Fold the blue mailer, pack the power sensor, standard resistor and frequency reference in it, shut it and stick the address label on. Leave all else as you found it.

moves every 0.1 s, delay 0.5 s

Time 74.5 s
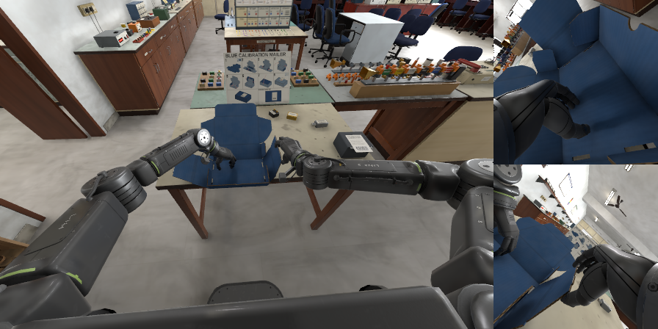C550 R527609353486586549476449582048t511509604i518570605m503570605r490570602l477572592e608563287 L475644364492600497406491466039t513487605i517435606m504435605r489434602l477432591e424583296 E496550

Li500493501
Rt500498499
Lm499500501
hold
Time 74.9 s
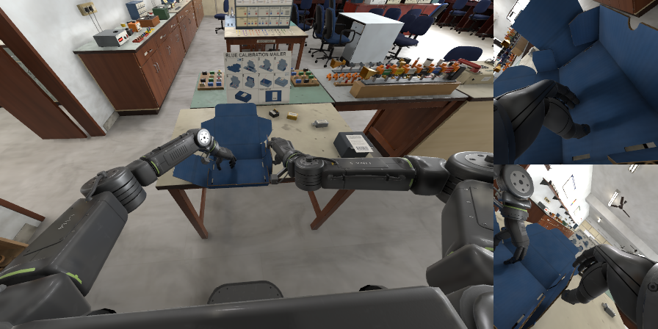C550 R523608348485586548475450583046t512512605i518570605m503570605r490570602l477572592e607563288 L475644364492600497406491467040t513487605i518434605m504435605r489434602l477432591e424583296 E496550

Rt499499500
R496499503497496498500t499505500i500496500m500495500r500495500l500496500
R489496507492488495500t500510500i500495500m500498500
R482493510487480493500t500502500i500498500r500498500l500499500e492473513 Li501493501
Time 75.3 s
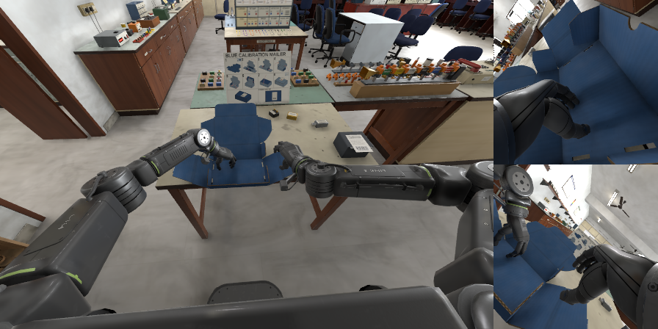C550 R528608344485586548475450583047t513510605i518570605m503570605r490570602l477572592e611563283 L475644364492600497406491466040t513487605i518434605m504435605r489434602l477432591e424583296 E496550

R478490512485476492500t500506500i500497500m500498500r500498500l500499500
R478491513485475491500t501517497i500490499m500494500
R480493515486475491500t500502500i500498500m500499500
R484498521488475490500t500495500i500502500m500500501
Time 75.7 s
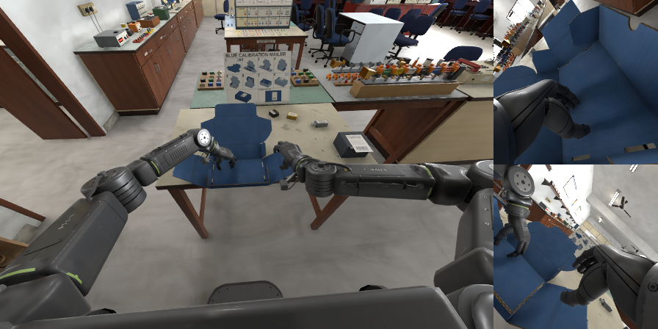C550 R527608345485587546472451583045t512511604i518568605m503568605r490568603l477569592e611563283 L475644364491600497406491467039t513487605i517435605m503435605r489434602l477432591e424583296 E496550

R488504529491475488500m500502500e462456527 Lm500499500
R494510538495475487500e459474528
R497515544497475486500e462502527
R499519547499474486500
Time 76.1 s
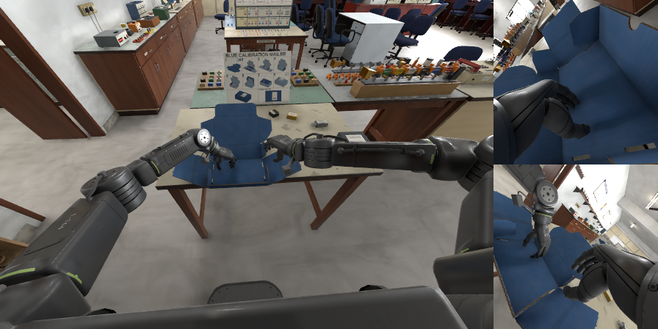C550 R521606348485595526445470578027t513522603i518561605m503564605r490566603l477568592e607553289 L475644364492600497406491467039t513487605i518435605m503435605r489434602l477432591e424583296 E496550

R499522546498473486500
R499524545498472486500 Li500494501
R499525545498472486500 Lm500499501
R499521535499477489500
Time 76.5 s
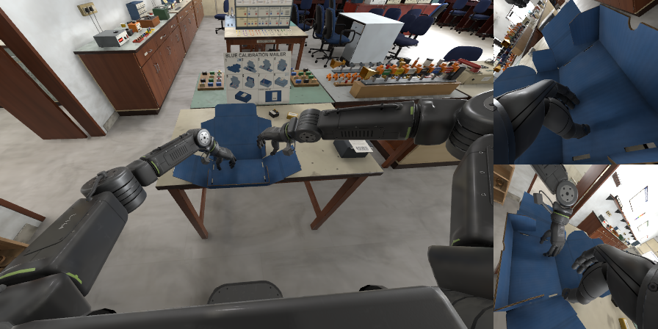C550 R518609358494599512421487560039t513514604i518565605m503565605r490565603l477568592e596539298 L475644364492600497406491466040t513487605i518434605m503435605r489434602l477432591e424583296 E496550

R499514520 Lm501499501
R500507506500494497500
Li500494501
R501501499
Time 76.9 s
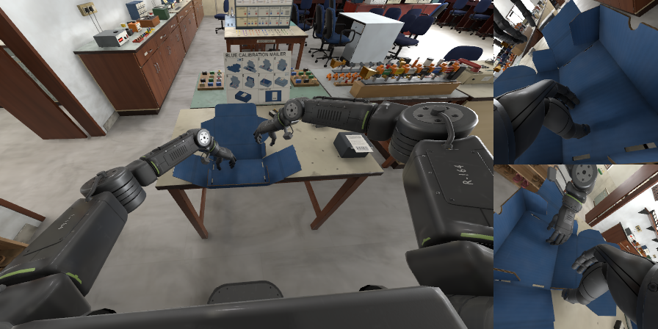C550 R518614372505599510407501536039t513514604i518565605m503565605r490565603l477568592e582550306 L475644364492600497406491466039t513487605i518435605m503435605r489434602l477432591e424583296 E496550

hold
hold
Lm500499500
hold
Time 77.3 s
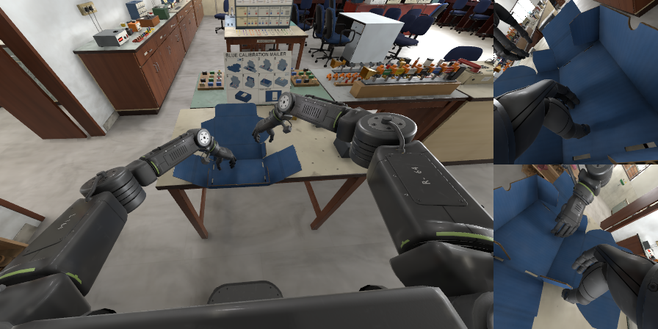C550 R518620382513599511402511517039t513513604i518565605m503565605r490565603l477568592e568558311 L476644364492600497406491467040t513487605i518434605m504435605r489434602l477432591e424583295 E496550

R500500499
hold
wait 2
R501510501 Li499495501m499500501
R503520502
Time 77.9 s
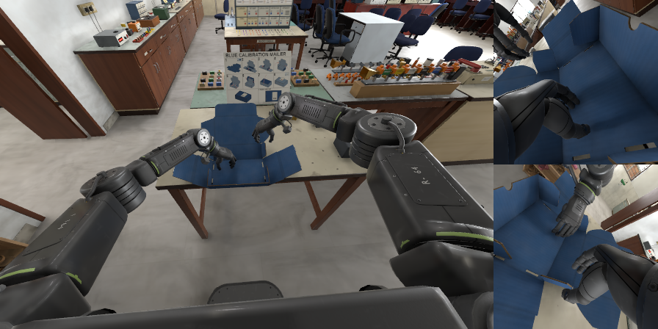C550 R518620381513598511402511516039t513513604i518565605m503565605r490565603l477568592e568558311 L475644364492600497406491466039t513487605i518435606m504435605r489434602l477432591e424583296 E496550

R504528503 Lm499500500
R503529503
R502521502 Li500494500
R501511501
Lm501500500
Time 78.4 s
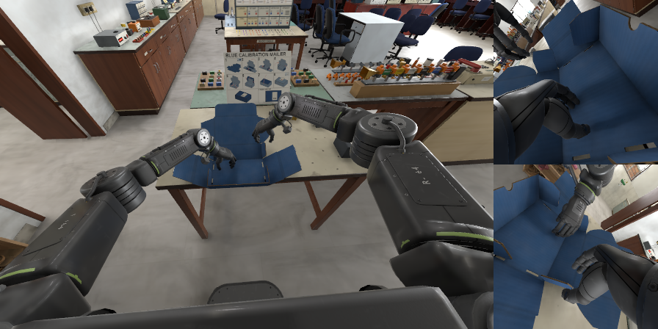C550 R518620381513598512402511516039t513513604i518565605m503565605r490565603l477568592e568558311 L475644364492600497406491466040t513487605i518435606m504435605r489434602l477432591e424583296 E496550

hold
Li500495501
hold
Rt500505500i500495500m500495500r500494500l500496500 Li500495501
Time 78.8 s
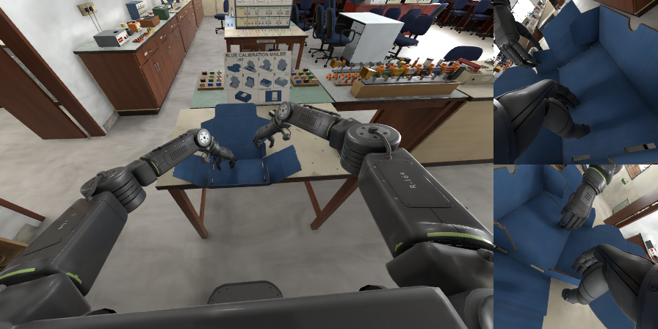C550 R519629382513599511402511516039t513513604i518565605m503565605r490565603l477568592e565564311 L475644364492600497406491467039t513487605i517435606m503435605r489434602l477432591e424583296 E496550

hold
Rr500494500
Rt500504500i500496500m500495500r500494500l500497500
Ri500496500m500496500r500494500l500496500
Rt500503500i500496500m500496500r500494500
Rt500503500i500496500m500495500r500494500l500496500
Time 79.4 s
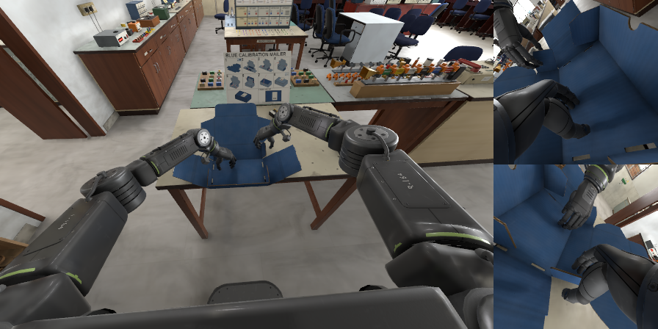C550 R520630382513598511402511516036t513515604i518563605m503563605r490563603l477566592e564565311 L475644364492600497406491467039t513487605i518435605m504435605r489434602l477432591e424583296 E496550

Rt500503500i500496500r500494500l500495500
Rt500503500i500496500m500495500r500494499l500495500 Lm500499501
Rt500504500i500496500m500495500r500494499l500494500
Rt500504500i500496500m500495500r500494500l500494500
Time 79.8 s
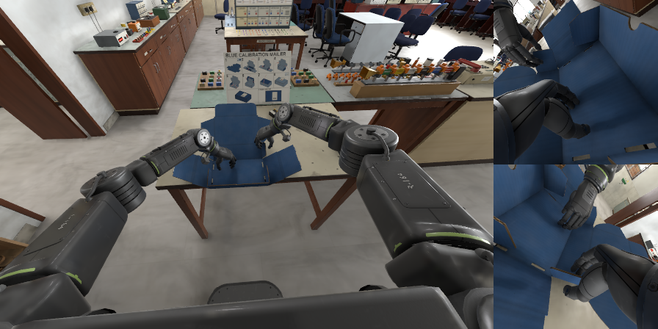C550 R520630382513598511402511516026t513520604i518558605m503558605r490555603l477561592e564565311 L475644364492600497406491467039t513487605i518435605m504435605r489434602l477432591e424583296 E496550

Rt500504500i500496500m500495500r500495500l500494500
Rt500499500i500495500m500495500r500501500l500494500
Ri500495500m500495500r500501499l500494500
Ri500495500m500495500l501494500
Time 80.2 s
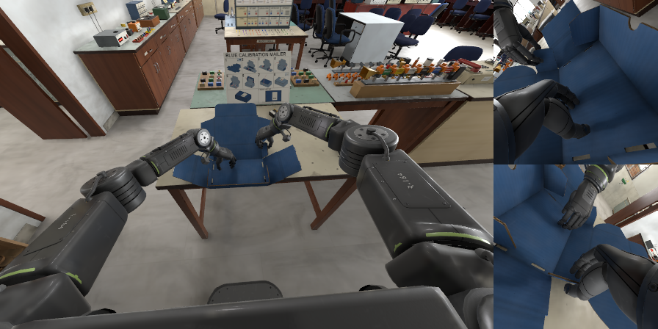C550 R520630382513598511402511516018t513523604i518553605m503552605r490548602l477556592e564565311 L475644364492600497406491467039t513487605i518435605m504435605r489434602l477432591e424583296 E496550

Ri500495500m500496500
Rt500507499i500496499m500499499r500499500
Rt502521493i499491495m501496497r500497499l500497499 Lm499499501
Rt503528489i499489494m501494496
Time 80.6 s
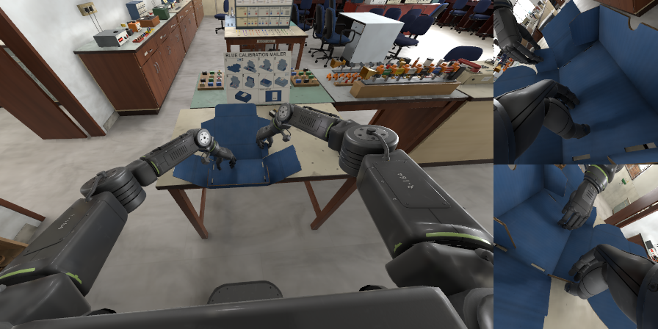C550 R520630382513598512402511516011t513524605i518548605m503546605r489547603l476549592e564565311 L475644364492600497406491467039t513487605i518435605m504435605r489434602l477432591e424583296 E496550

Ri499491495m501491495r501495498
Rt504525489i499490495m501488494r501493497l500499500 Li501495501
Rt504527487i499489494m501487493r501492496
R500500496502501499500t504528486i499488493e507495501
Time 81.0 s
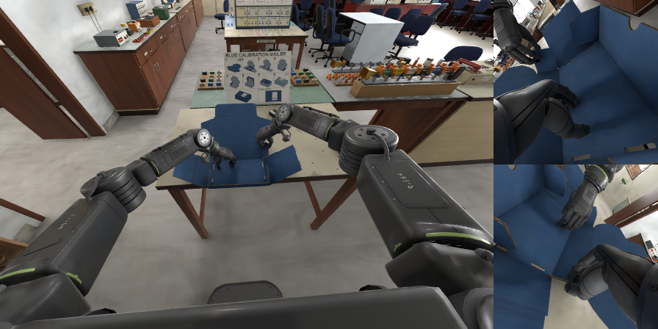C550 R520630382513598511402511516006t512525604i518542605m503544605r489547602l477544592e564565311 L475644364492600497406491467039t513487605i518435605m504435605r489434602l477432591e424583296 E496550

R499499488505501499500t505530485i498486493m498486493l500498500e523488497 Lm500499500
R499500481508501500500i498487494m503484492e534485494
R499502476509501501500r501495498l500499500
R498506474509501501500 Li500496501
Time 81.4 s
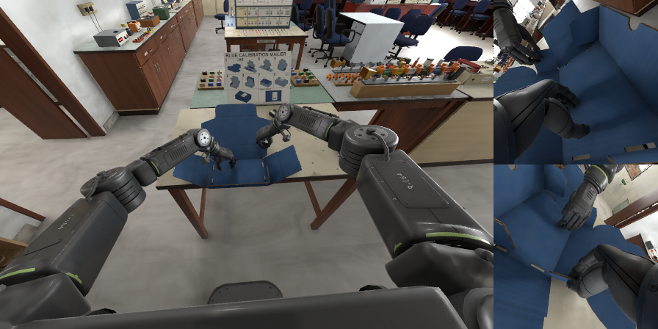C550 R519630382513599512402511516000t512530603i518540603m506544605r489548603l477541591e564565311 L476644364492600497406491467039t513487605i517435605m503435605r489434602l477432591e424583296 E496550

R497509474509501500500t507530484i498486492
R496513475509500500500 Li500496501
R496516476509500500500
R497515480507500501500e506490498 Lm500501500
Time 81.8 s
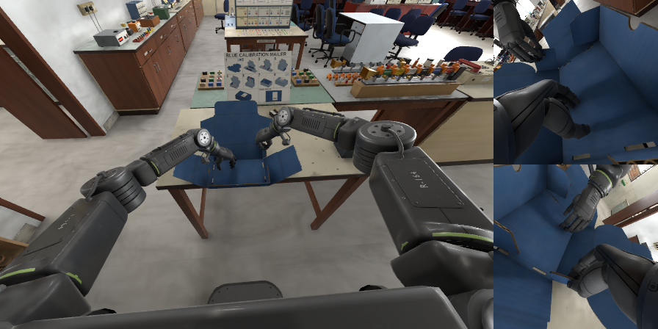C550 R519630379513597518402510517000t511530603i518539604m504544606r489546601l477540592e571562310 L476644364492600497406491467040t513487605i518434606m503435605r489434602l477432591e424583295 E496550

R499513486i498485491m501489493r500499500l503501500e501494500
hold
Rt507531483l506502501 Li500497500
hold
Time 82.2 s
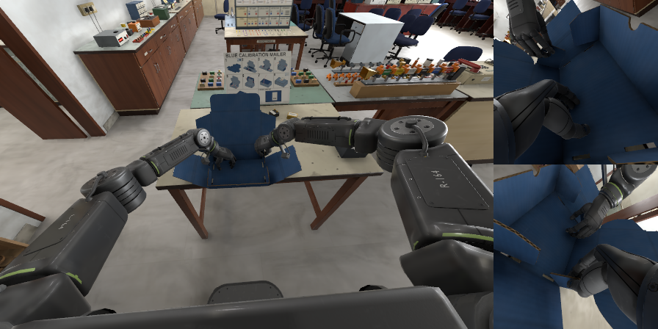C550 R517632371513594530402507518000t512530603i518539604m504542605r490544600l476539591e580557307 L475644364492600497406491466040t513487605i518434606m503434605r489434602l477432591e424583296 E496550

Rm502490494l509502501
L499505498t500503500i500494501m500496500r500497500l500498500
Ri498484490m502489494 L498486497499499503500t500508500i500487500m500489500r500492500l500492500
L499464497499498502500t500514500i500480499m500483500r500487500l500488499e484480503
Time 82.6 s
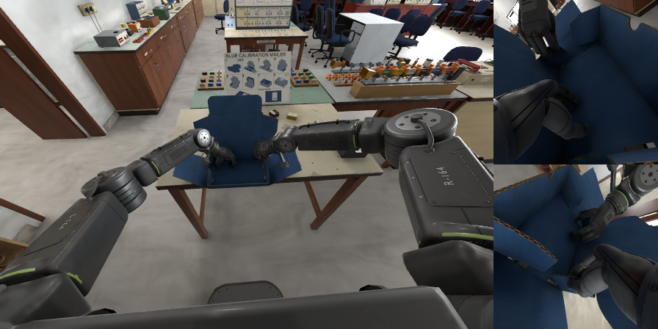C550 R516633368511592537402505518000t511530604i517539604m502541604r490544601l473538590e581553307 L475644364492600497406491466039t513487605i518434606m503435605r489434602l477432591e424583296 E496550

Rt504531483i498485492m499491495r500498500l502502501 L500443497500496502500t500517500i500479498m500482500r500486500l500487496
L500435495500496501500t500514499i500490499m500487500r500488499l500490496
L494439493501495501500i500498500m500494500r500491500l500494497
Ri498485491r501497499l505502501 L485447491502493501500r500495500l500495498
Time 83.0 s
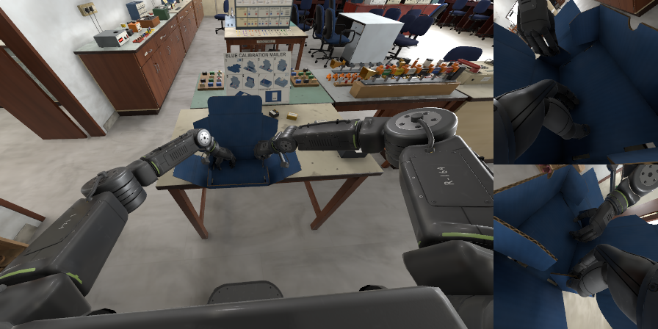C550 R516633369511592538402505518000t514531604i518540604m505542605r490544601l475538591e581553307 L475644364491600496406491466042t513488605i517433605m503434605r489433602l477431592e424583296 E496550

L468464486505488502500
L453480481507485503500e450485473
Rl507502501 L443491476509482504500e445490463
L439496473509481505500e447492457
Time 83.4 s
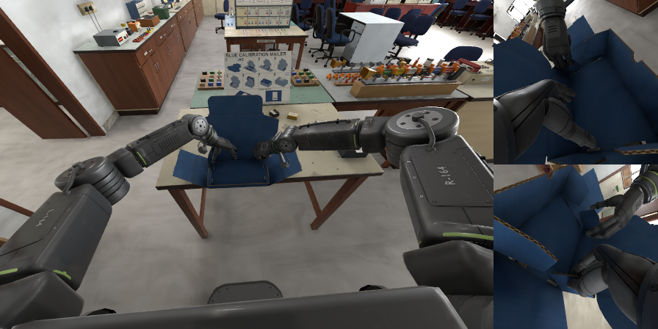C550 R516633368512592537402505518000t512531603i518540604m504542605r489544601l473537591e581553307 L475626362490599496408489463080t513505605i518412604m503414605r489417602l477418589e418575296 E496550

L439498471509481505500e451495452
L440499471510481505500e456493450
L441500470510481505500
L442501469510481505500
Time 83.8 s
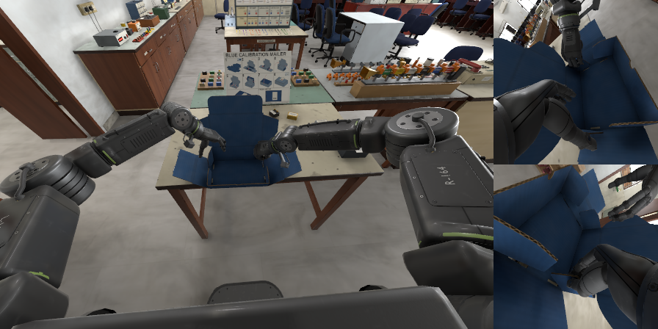C550 R516633368512592537402505518000t512531603i518540604m504542605r490543601l473537591e581553307 L463614358487599501415490449081t513507604i518413605m503414605r489413602l477415587e404568291 E496550

Rl508502500 L445502468510481504500
L450505470510482503500
L462517477512486500500
L476532485513491497500
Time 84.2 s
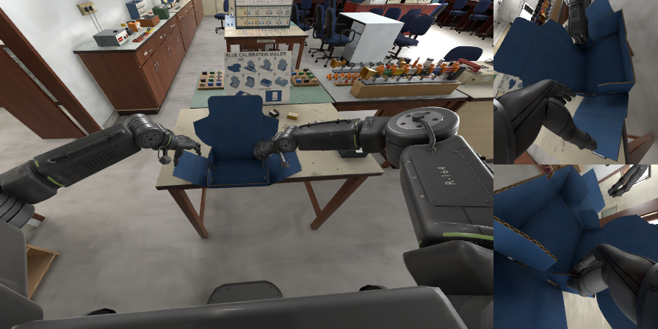C550 R516633368512592537402505518000t513531603i518540604m504542605r490544601l473537591e582553307 L442613348480598510429493430081t513507604i518413605m503414605r489413602l477415587e387566275 E496550

L488545492515496494500
L495549495515499493500
L499536497511500494500
L501519498
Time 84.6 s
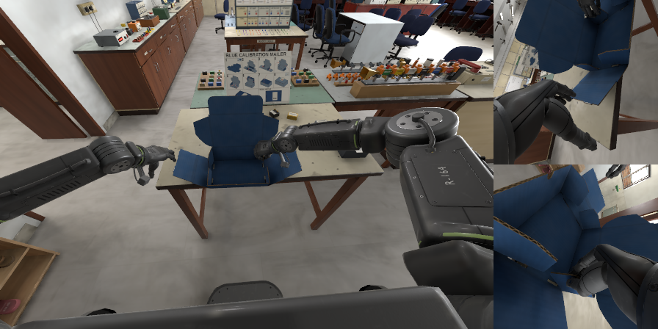C550 R516633368512592537402505518000t513531603i518541604m504542605r490544601l474537591e582553307 L423614338474595517447500415081t513507604i518413605m503414605r489413602l477415587e376563256 E496550

hold
hold
hold
R502510495t504527486i498486493l509502500 L511495502501501500500
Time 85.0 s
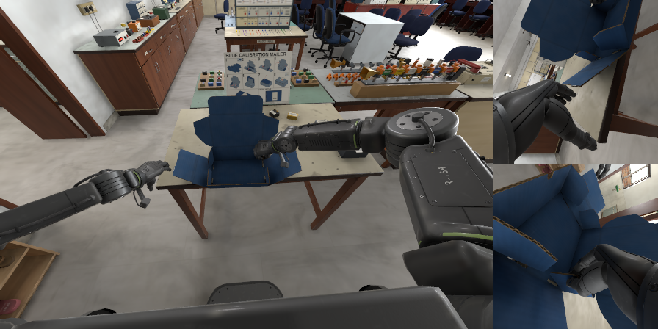C550 R516633368512592537402505518000t514531603i518541604m504542605r490544601l474538591e582553307 L418626336478593530452516414081t513507604i518413605m503414605r489413602l477415587e373566246 E496550

R501511494t503523489i499488494m500492496r500498499 L521489504502502499500
R500513492t502520491i499490496m500493497r500499500l503502501 L531479505504503498500
R501515492t500518492i499491496m500494497 L537471504505503498500
R501515493497501500500t500516493i500492496 L541469504505503497500e505502515
R502516493t500515494m501495498e499509500 L546472503506503497500
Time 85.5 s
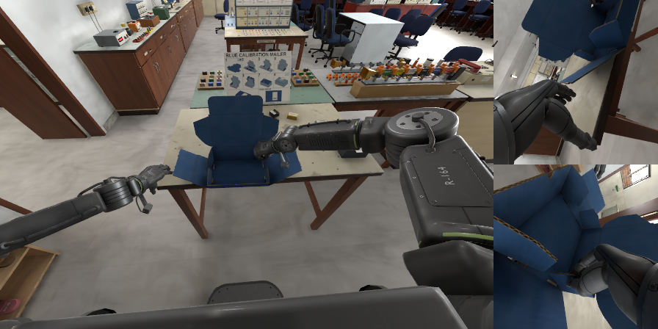C550 R516633368512592537402505519000t514531603i518541604m504542605r490544601l474538591e582553307 L418631336481592535453522415081t513507604i518413605m503414605r489413602l477415587e373568245 E496550

R501517492496502500500t500514495i498493497m501496498e502513498 L548482502507501496500
R501518492t500513495i498494497e501516499 L549492499509500494500
Re501515499 L547501495512497493500
Rt500515495i499491497m501494498 L544507491515494491500i500501501
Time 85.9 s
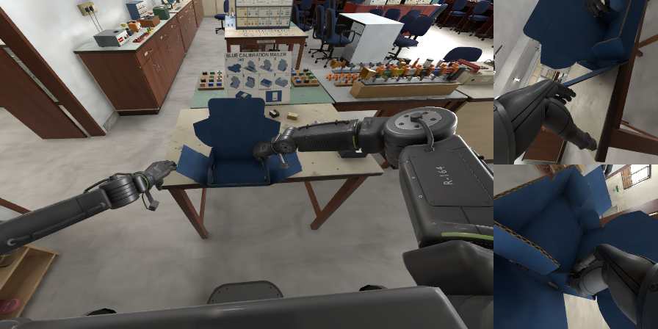C550 R516634367512592538402505518000t515531604i520541605m503542605r490543601l475535589e582553307 L427625337483591539451526417081t513507604i517414605m503414605r489413602l477415587e375570248 E496550

L538508491517492491500
Rt500514495i499491497 L533508492518491491500
L529508495518490491500i501500500
L528510497518489492500i502499500
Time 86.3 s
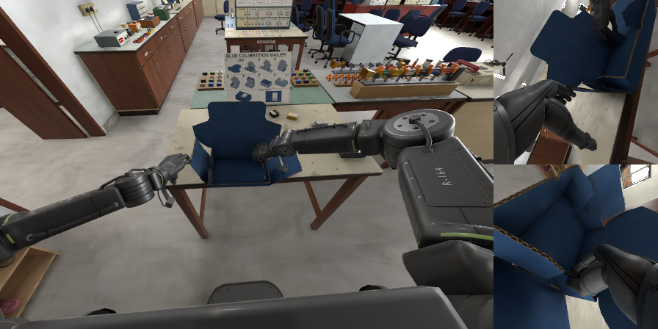C550 R515635367512591539402505519000t514530604i518542605m503542605r490543601l475533588e582554308 L440618338487588545451534420081t513507604i517414605m503414605r489413602l477415587e378574255 E496550

L529510499515489494500
L530510502512490496500i503497499e536536506
R503515497 L523507511507494498500e527521510
L513505521504499499500i503496499e516508513
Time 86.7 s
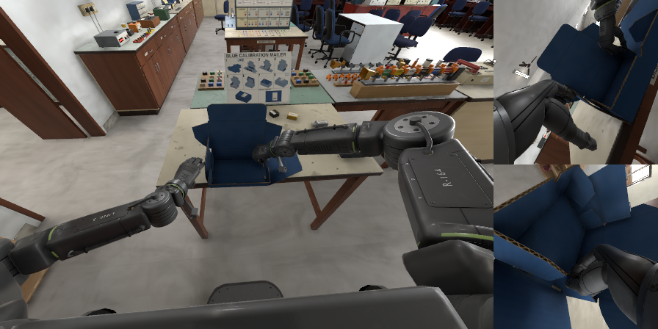C550 R515635366513591539402505519000t514530604i519541605m503541606r490543601l476532587e582555308 L456620335492579561462554425080t513507604i516415606m503414605r489413602l477415587e384588256 E496550

L505503528501502500500e507499514
L502502529500503501500i503494499
L502502522i503496499
Lt504497501
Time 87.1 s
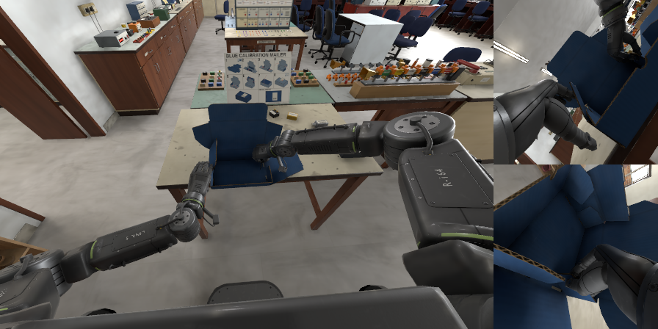C550 R515635366513591538402505520000t514530604i517541605m503541606r490543601l476532587e582555308 L465622335490567574477571433080t513507604i516416606m503414605r489413602l477415587e395602256 E496550

hold
Lt505496502i502500500
Lt504495502
hold
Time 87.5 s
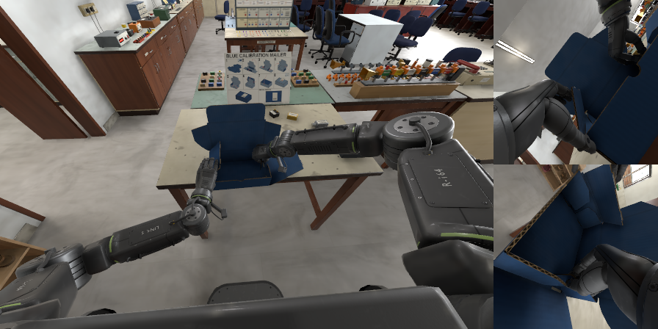C550 R515635366513591539402505520000t514530604i517541605m503541606r490543601l476532588e582555308 L468623342490564576479574436081t510510603i517413605m503414605r489413602l477415587e399604261 E496550

L502503503495502502500t501499501i500506501m500505500r500505500l500501501
L505506502488504505500t500501500i500512501m500511500r500511500l500505503
L506509501482505507500t500494502i500505502m500501500r500505500l500504502
L507512500479506509500t500493502
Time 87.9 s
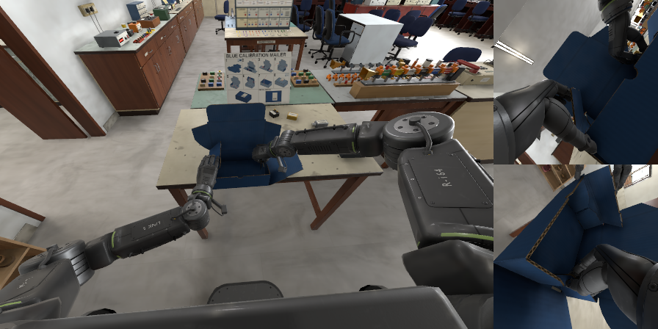C550 R515635366513591539402505519000t514530604i517541605m503541606r490543601l476532588e582555308 L468623344490564577478574436081t512510603i518412605m503414605r489413602l477415587e400604262 E496550

L506512501478506509500t500490503i500505501m500498500r500501500l500503501
L506511503478506510500t500492502i500508501m500502500r500503500l500503501
L505510505478506510500i500507500e502481524
L504509506479507510500l500501501
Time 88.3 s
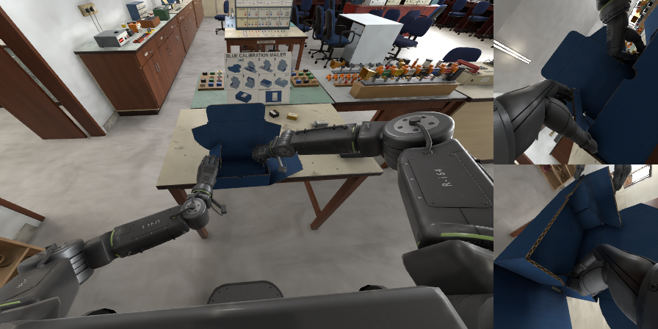C550 R515635366513591539402505519000t514530604i517541605m503541606r490543601l476533588e582555308 L468623344491567574476570433081t513510603i518415605m503418605r489418602l477416588e399603262 E496550

L503508507479506510500
L503509507479504510500i501503500
L504511506478503511500t500496501i501504501m500501500r500501500l500501501
L504511506478502511500
